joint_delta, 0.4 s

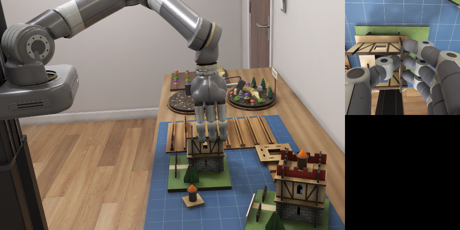R joints -37 70 -76 110 53 77 11, 558 -163 146, 2 -8 -100, -18 -98 8, 3, tips 0 -16 176, 30 10 178, 0 11 178, -30 12 178. Torso joints 856. Base. Camera 357 -1173 624, 8 92 -37, 99 -12 -8

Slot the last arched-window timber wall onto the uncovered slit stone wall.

R463450480495440513441525t500489500i500514500m500514500r500512500 T501 B500500500
